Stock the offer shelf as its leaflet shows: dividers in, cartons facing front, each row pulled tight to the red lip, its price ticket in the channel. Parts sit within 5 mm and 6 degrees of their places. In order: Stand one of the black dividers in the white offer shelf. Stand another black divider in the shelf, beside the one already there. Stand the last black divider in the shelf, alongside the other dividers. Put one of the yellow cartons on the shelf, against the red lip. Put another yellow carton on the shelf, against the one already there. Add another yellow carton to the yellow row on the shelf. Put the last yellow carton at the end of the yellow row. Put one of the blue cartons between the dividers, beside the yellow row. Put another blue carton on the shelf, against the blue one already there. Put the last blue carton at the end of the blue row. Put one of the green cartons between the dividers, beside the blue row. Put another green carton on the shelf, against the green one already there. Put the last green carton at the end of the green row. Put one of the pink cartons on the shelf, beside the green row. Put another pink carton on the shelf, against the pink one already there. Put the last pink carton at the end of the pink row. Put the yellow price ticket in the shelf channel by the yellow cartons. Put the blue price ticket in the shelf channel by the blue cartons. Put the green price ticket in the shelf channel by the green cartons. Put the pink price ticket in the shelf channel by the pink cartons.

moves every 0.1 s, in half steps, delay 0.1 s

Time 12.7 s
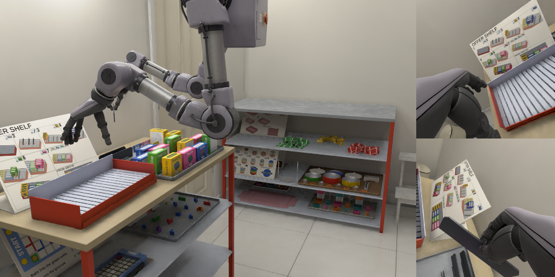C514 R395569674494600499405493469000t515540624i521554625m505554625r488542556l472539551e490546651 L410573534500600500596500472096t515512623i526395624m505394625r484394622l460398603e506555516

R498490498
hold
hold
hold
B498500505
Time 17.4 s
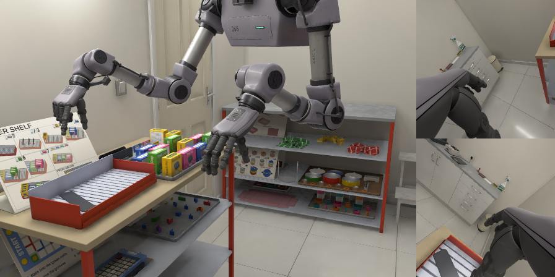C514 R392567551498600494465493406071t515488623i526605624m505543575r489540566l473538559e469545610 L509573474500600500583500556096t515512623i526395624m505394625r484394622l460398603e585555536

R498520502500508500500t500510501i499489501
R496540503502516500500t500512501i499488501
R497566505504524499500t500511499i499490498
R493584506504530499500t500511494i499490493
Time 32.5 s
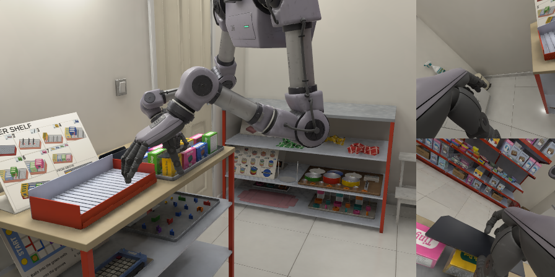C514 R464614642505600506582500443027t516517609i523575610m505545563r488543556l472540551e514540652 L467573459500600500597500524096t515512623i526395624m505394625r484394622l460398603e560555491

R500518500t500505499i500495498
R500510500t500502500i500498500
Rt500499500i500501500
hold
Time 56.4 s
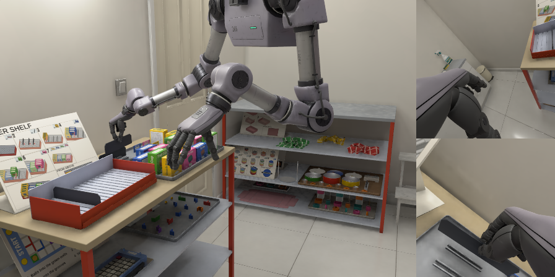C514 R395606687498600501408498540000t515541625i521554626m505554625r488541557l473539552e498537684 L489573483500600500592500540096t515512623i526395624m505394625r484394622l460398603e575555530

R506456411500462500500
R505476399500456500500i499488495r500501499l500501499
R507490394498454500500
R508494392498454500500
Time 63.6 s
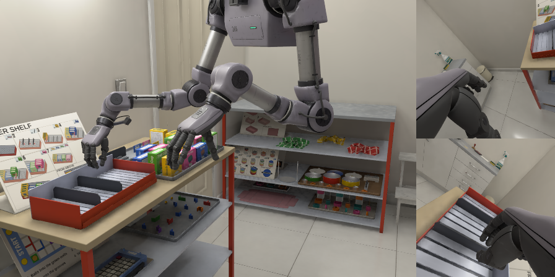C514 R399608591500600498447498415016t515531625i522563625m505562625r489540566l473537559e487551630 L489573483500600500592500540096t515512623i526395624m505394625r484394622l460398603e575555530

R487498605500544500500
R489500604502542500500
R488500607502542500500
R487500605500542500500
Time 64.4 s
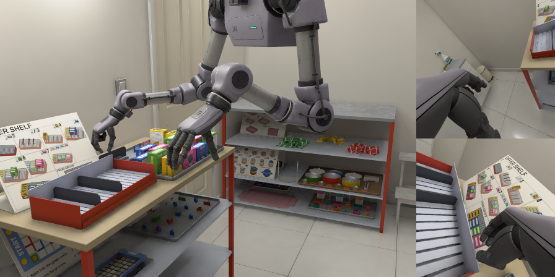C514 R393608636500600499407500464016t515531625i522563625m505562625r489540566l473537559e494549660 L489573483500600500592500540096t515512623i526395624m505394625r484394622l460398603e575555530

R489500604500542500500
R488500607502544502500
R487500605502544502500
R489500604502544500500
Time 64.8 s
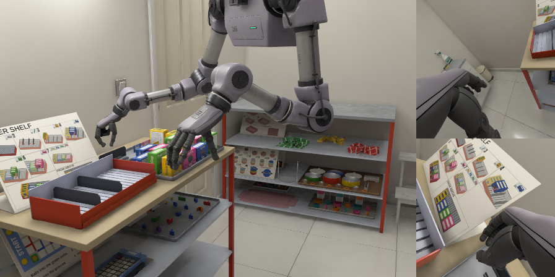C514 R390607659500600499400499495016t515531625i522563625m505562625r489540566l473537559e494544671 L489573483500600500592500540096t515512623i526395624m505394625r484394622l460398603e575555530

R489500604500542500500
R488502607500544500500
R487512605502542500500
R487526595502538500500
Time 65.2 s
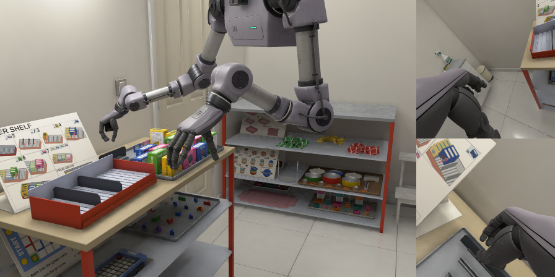C514 R387608684500600499404500530016t515531625i522563625m505562625r489540566l473537559e490539677 L489573483500600500592500540096t515512623i526395624m505394625r484394622l460398603e575555530

R491540575502532500500
R496546542502518500500
R499538513502508500500
R500520502
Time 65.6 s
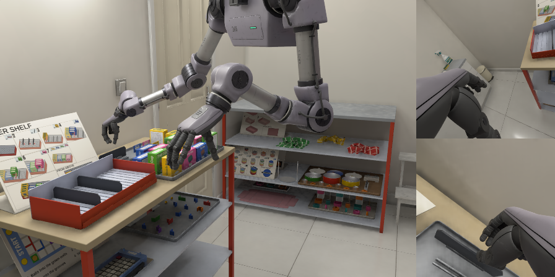C514 R386617695500600500410500544016t515531625i522563625m505562625r489540566l473537559e483539672 L489573483500600500592500540096t515512623i526395624m505394625r484394622l460398603e574555530

hold
hold
hold
hold
R500520498500498502500
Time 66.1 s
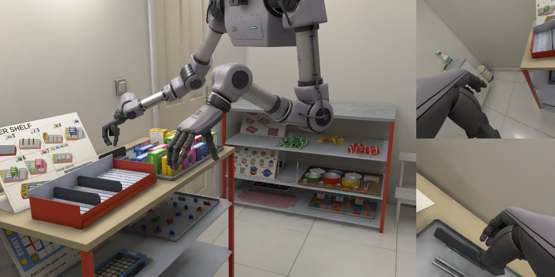C514 R386617695500600500410500544016t515531625i522563625m505562625r489540566l473537559e483540671 L489573483500600500592500540096t515512623i526395624m505394625r484394622l460398603e574555530

R501538496
R501544496
R500540498t500503500i500499500m500499500
R500526500t500506500i500496500m500496500
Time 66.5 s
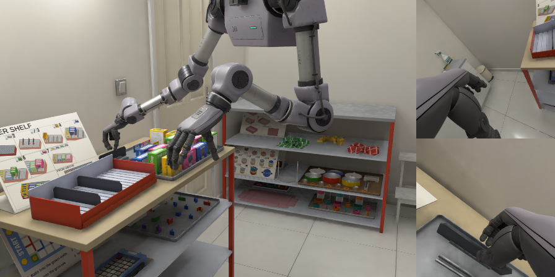C514 R386624695499600500410499544016t515531625i522563625m505562625r489540566l473537559e478540665 L489573483500600500592500540096t515512623i526395624m505394625r484394622l460398603e574555530

R500512498m500495500
R500504502t500506500i500496500m500495500
R498502500t500505500i500496500m500495500
Rt500505500i500496500m500495500
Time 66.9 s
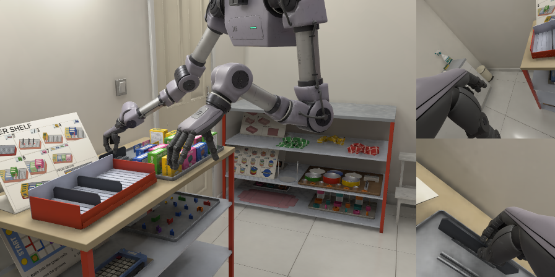C514 R386627695499600500410499543005t515538625i521559625m505557625r489540566l473537559e477540663 L489573483500600500592500540096t515512623i526395624m505394625r484394622l460398603e574555530

Ri500496500m500498500
Rt501501499i500495500m500501499
Ri500495500m500501499
Rt501509497i500498499m500495498r500500499
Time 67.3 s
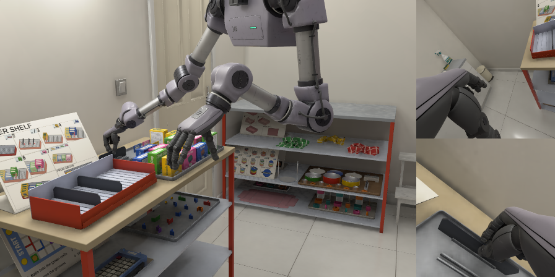C514 R386627694499600500410499543001t514539625i521555626m505556626r489540566l473537559e477540663 L489573483500600500592500540096t515512623i526395624m505394625r484394622l460398603e575555530

Rt501516495i500496498m500492498r500500497l500500498
R500498500t502521492i499493496m500491496
R500492500t502519493m500491496r500500497l500500497
R500484500i499491496r500500497
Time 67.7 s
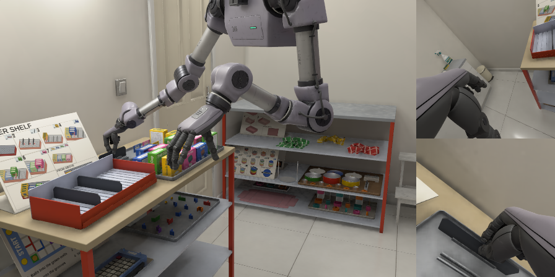C514 R386627694499600500410499544000t514541624i521555625m505555625r489540564l473537558e477540663 L489573483500600500592500540096t515512623i526395624m505394625r484394622l460398603e574555530

R500476500r500500497l500500498
R501470494500494502500m500490495r500500497l500500498
R503468483500482502500
R505462466500468500500r500501497l500500498
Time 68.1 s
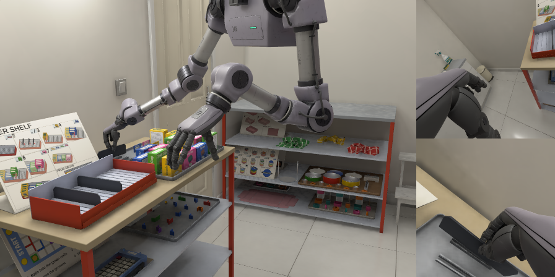C514 R386622693498600501409498541000t514541624i521555625m505554625r489540560l473537555e483541669 L489573483500600500592500540096t515512623i526395624m505394625r484394622l460398603e575555530

R506448452500452502500
R508438441498444502500r500501498l500501498
R509432437498440502500
R509430435498438502500r500501499l500501498
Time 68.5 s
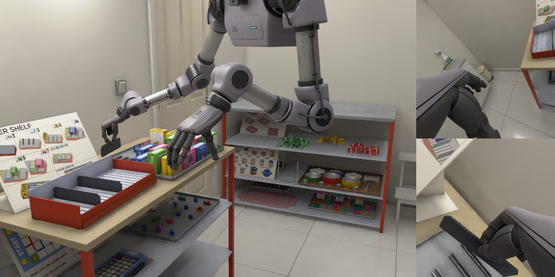C514 R388611683497600501400497507000t514541624i521555625m505554625r488541557l473538553e492537681 L489573483500600500592500540096t515512623i526395624m505394625r484394622l460398603e575555530

R509430435498436502500
R507434437498438500500
R507432437498438500500t502517494r500501499l500501499
R507430437496440501500
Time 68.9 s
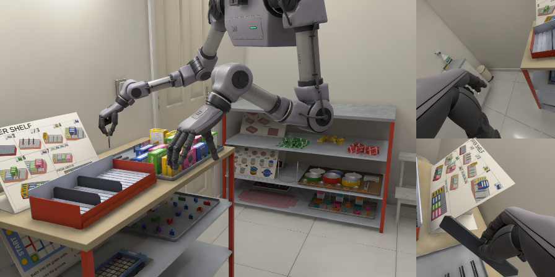C514 R390596669495600499407495462000t514541624i521555625m505554625r488542556l473539551e492528691 L489573483500600500592500540096t515512623i526395624m505394625r484394622l460398603e575555530

R508434441496442501500
R505442448496448501500
R504454460496458501500
R503472475498474500500
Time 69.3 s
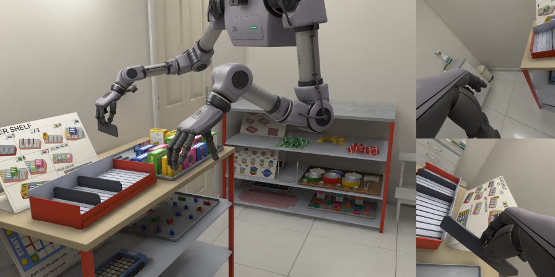C514 R391585658495600497427494432000t514541625i521555625m505554625r488543556l472539551e488521696 L489573483500600500592500540096t515512623i526395624m505394625r484394622l460398603e575555530

R500486490
hold
hold
hold
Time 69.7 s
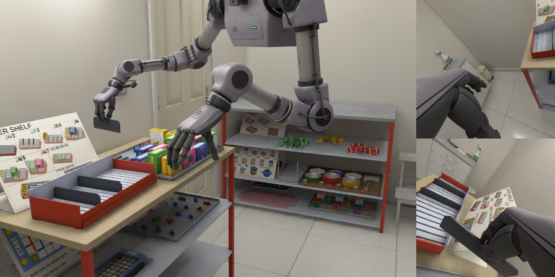C514 R392581655495600495435493424000t514541625i521555625m505554625r488543556l472539551e486519696 L489573483500600500592500540096t515512623i526395624m505394625r484394622l460398603e574555530

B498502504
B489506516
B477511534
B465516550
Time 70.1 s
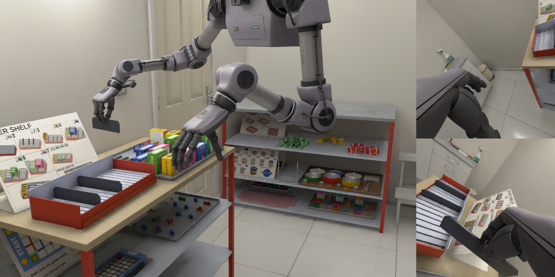C514 R392581650495600495437493423000t514541625i521555625m505554625r488543556l472539551e486519695 L494573481500600500590500543096t515512623i526395624m505394625r484394622l460398603e577555531

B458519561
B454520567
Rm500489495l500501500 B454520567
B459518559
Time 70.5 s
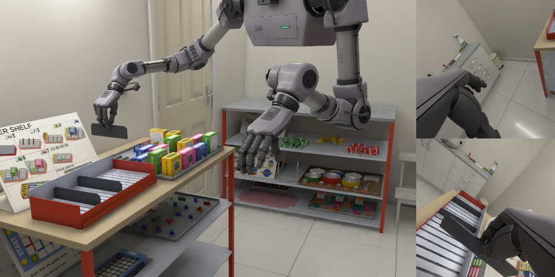C514 R403581622497600494452493412000t514541625i521555625m505554625r488543556l472539551e486519683 L535573473500600500581500559096t515512623i526395624m505394625r484394622l460398603e604555537

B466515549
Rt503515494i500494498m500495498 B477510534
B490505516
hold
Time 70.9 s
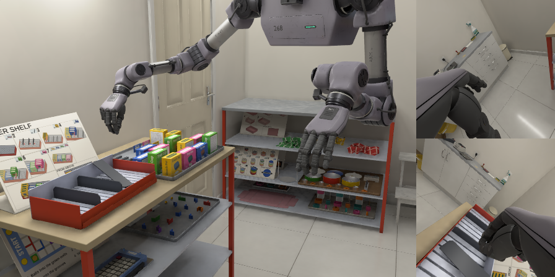C514 R414581603497600494464494407000t515545624i521553625m505550624r488543556l472540551e488519673 L564573473500600500573500569096t515512623i526395624m505394625r484394622l460398603e627555546

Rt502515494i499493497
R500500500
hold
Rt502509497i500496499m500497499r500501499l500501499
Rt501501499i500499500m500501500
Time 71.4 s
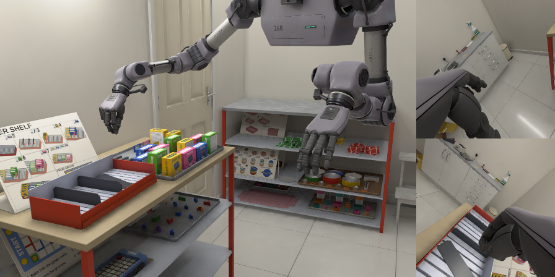C514 R413581603497600494464493407000t515545624i521554625m505551625r488543555l472541550e488519673 L563573473500600500573500569096t515512623i526395624m505394625r484394622l460398603e628555546

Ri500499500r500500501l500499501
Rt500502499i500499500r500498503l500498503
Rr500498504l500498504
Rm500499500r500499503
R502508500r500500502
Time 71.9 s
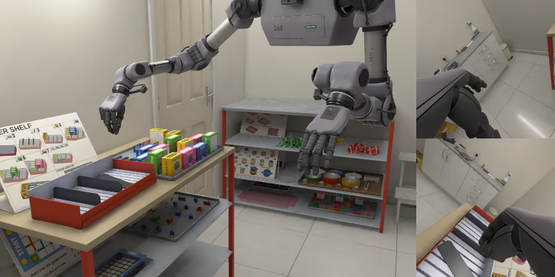C514 R414581603497600494464493407000t515544624i521554625m505552625r488542558l472539553e488519673 L563573473500600500573500569096t515512623i526395624m505394625r484394622l460398603e628555546

R504528497i500498499
R505550497r500500501l500500501
R507566494
R509574494500500502500t501504499
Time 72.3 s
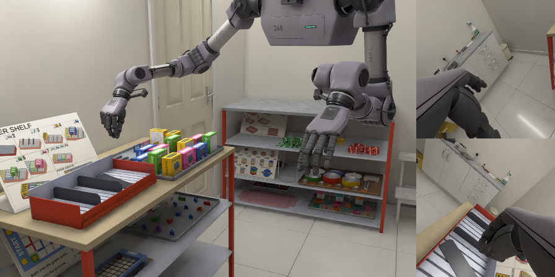C514 R414588602497600494464493407000t515544624i521554625m505552625r488542560l473539554e491526668 L563573473500600500573500569096t515512623i526395624m505394625r484394622l460398603e628555547

R511576494
R509572494
R505568497
R504554497
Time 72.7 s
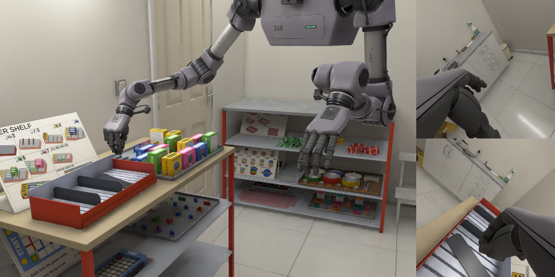C514 R416604601497600494464493407000t515544624i521554625m505552625r488542560l473539555e495535659 L563573473500600500573500569096t515512623i526395624m505394625r484394622l460398603e628555547

R502534500
R500520500
R500514500
R500508500
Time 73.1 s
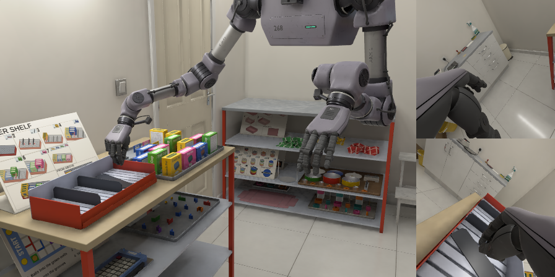C514 R417611601497600494464493407000t515544624i521554625m505552625r488542560l473539555e495537655 L563573473500600500573500569096t515512623i526395624m505394625r484394622l460398603e628555546

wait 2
R500500500
hold
R500502500
R500506500
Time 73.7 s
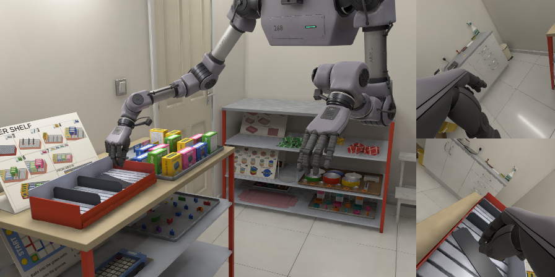C514 R417612601496600494464493407000t515544624i521554625m505552625r488542560l473539555e495538655 L563573473500600500573500569096t515512623i526395624m505394625r484394622l460398603e628555546

R500510500500502502500
R500512500
R500512500500500500500
R498512500
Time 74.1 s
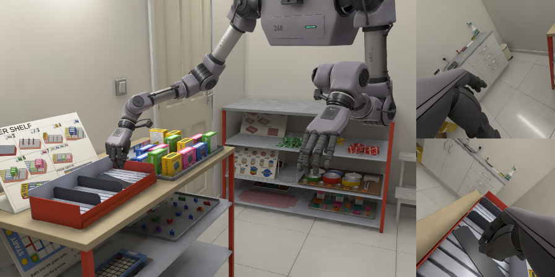C514 R417614601496600494463493407000t515544624i521554625m505552625r488542560l473539555e496538654 L563573473500600500573500569096t515512623i526395624m505394625r484394622l460398603e628555546

R500512500
R500512500
R498512500500500498500
R498510500497500496500
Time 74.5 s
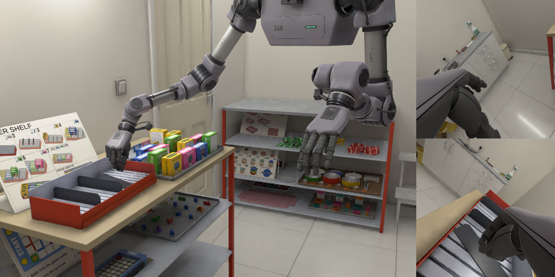C514 R416617601497600494463493407000t515544624i521554625m505552625r488542560l473539555e495539651 L563573473500600500573500569096t515512623i526395624m505394625r484394622l460398603e628555546

R498510502497500495500
R498508502499500494500
R498504500
hold
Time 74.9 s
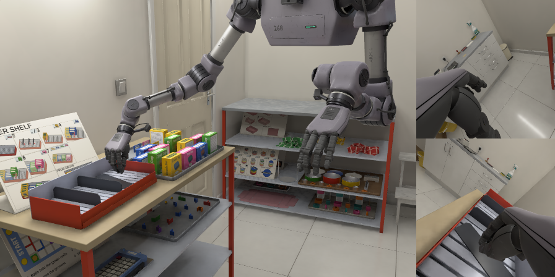C514 R416618601500600492463493407000t515544624i521554625m505552625r488542560l473539555e493539650 L563573473500600500573500569096t515512623i526395624m505394625r484394622l460398603e628555546

hold
hold
Rt501503499i500499500
Rt500494502i501509503m500495495
Rt500479504i502520504m500488481r500499502
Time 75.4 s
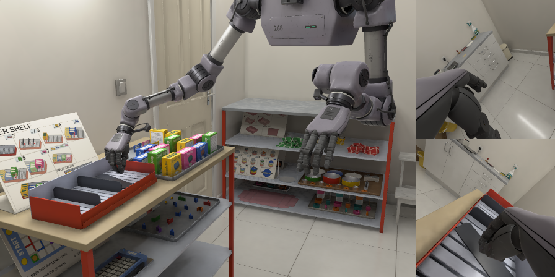C514 R416619601500600493463493407000t515543624i521556626m505551624r488542560l473539555e493539649 L563573473500600500573500569096t515512623i526395624m505394625r484394622l460398603e628555546

Rt498462503i504539502m500488463r500499504l500499502
Rt499460500i504539498m500495461r500499505l500499503
Rt501469497i503529495m500503471r500499504l500499504
Rt501478495m500504486
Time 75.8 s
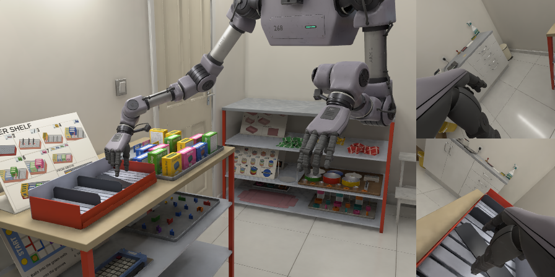C514 R416619601500600493463493407053t514501626i525598627m505541580r489540565l473538558e493539649 L563573473500600500573500569096t515512623i526395624m505394625r484394622l460398603e628555546

Rt501487497r500500501
Rt500492498m500501498
hold
R496500501500508500500t500507501i500500499
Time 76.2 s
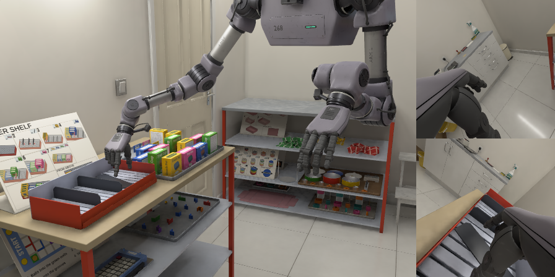C514 R416619601500600493463493407068t515488623i525600626m505543575r489540566l473538559e493539649 L563573473500600500573500569096t515512623i526395624m505394625r484394622l460398603e628555546

R488500500502522500500t500511501i500497499
R480500500506538499500t500512501i500494499
R469500500510554498500t500510498i500493499
R465498501508560498500t500510493i499492497
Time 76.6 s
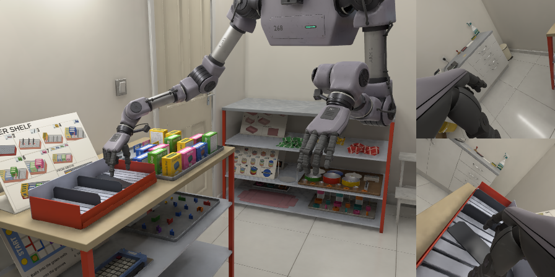C514 R412619602500600497440497420052t515501624i525593626m505543575r489540566l473538559e496541648 L563573473500600500573500569096t515512623i526395624m505394625r484394622l460398603e628555546

R471496498506550499500t500510490i499491493
R480496500504532501500t500505493i500494494
Rt500504494i500496493
R498502500502504500500t500501499i500497497
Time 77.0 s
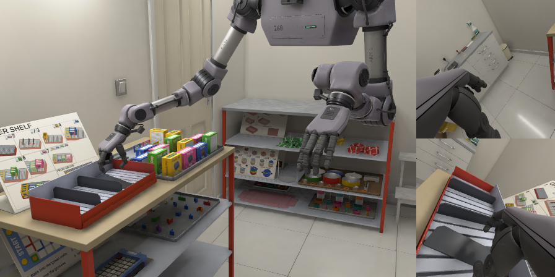C514 R408618602500600499422499437037t516511615i524584619m505543575r489540566l473538559e498543644 L563573473500600500573500569096t515512623i526395624m505394625r484394622l460398603e628555546

Rt500504500i500496500m500500499r500500499
Rt500500499i500500499m500501500r500500501
R500506500t500501500i500499500r500499500
R500522502t500505499i500494498m500500498r500500498l500500499
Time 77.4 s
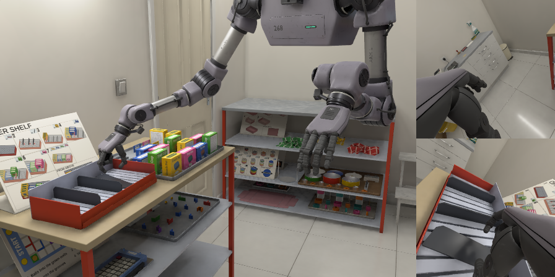C514 R408618602500600500422500438034t516513614i524581617m505544574r489540566l473538559e498543643 L563573473500600500573500569096t515512623i526395624m505394625r484394622l460398603e628555546

R500534500t500510499i499489498m500500497r500500497l500500497
R500540500t500511498i499489497m500500497r500500497
R502538500m500500497r500500497
R502530500502500502500t500491500i501509500m500500503r500500503l500500503
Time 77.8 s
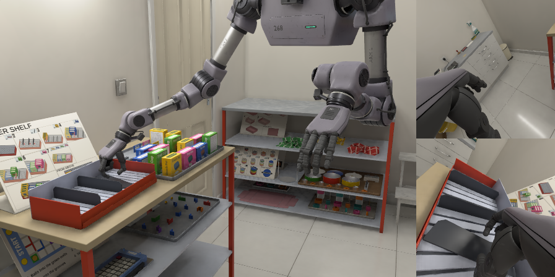C514 R408627602500600500422500437018t516524612i523570614m505544571r489540563l473538556e496544638 L563573473500600500573500569096t515512623i526395624m505394625r484394622l460398603e628555546

R500520502i501511499
R500510500t500490500
Rm500500501
Ri500501500
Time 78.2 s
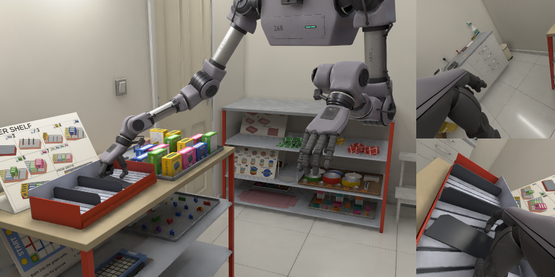C514 R408629602500600501422500437034t516513613i524580613m505544574r489540566l473538560e496544636 L563573473500600500573500569096t515512623i526395624m505394625r484394622l460398603e628555546

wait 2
R500502500
hold
R500504500
hold
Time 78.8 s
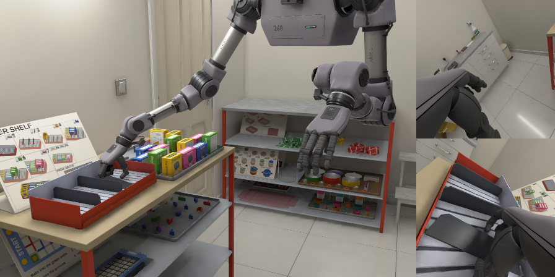C514 R408630602500600501422500437034t515513612i524581613m505544574r489540566l473538560e496544635 L563573473500600500573500569096t515512623i526395624m505394625r484394622l460398603e628555546

R500504500
hold
hold
Ri500501501
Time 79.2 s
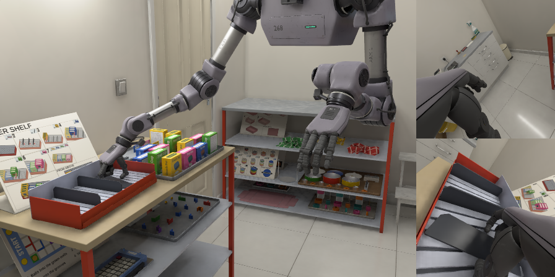C514 R408630602500600501422500437034t516512612i524580613m505544574r489540566l473538560e496544635 L563573473500600500573500569096t515512623i526395624m505394625r484394622l460398603e628555546

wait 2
Rt500502500i500499500
R502502502t500505499i500496499m500500498r500500498l500500499
Rt500507499i499494499m500500497r500500497l500500497
Rm500500497
Rt500502499i500498499m500500497r500500497
R500502500m500500497r500500497l500500498
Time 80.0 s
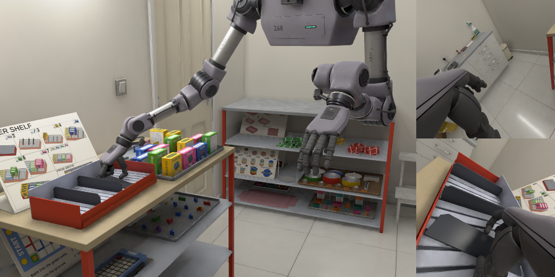C514 R408630602500600501422500437028t515517611i523576612m505544570r489540562l473538557e496544635 L563573473500600500573500569096t515512623i526395624m505394625r484394622l460398603e628555546

Rm500500497l500500498
R500502500m500500497r500500497l500500498
Ri500499499m500500497l500500498
R500502500t500501500r500501498l500501498
R500504500t500500499i500500499r500502499
Rt500499500i500501500m500500501r500501501l500501500
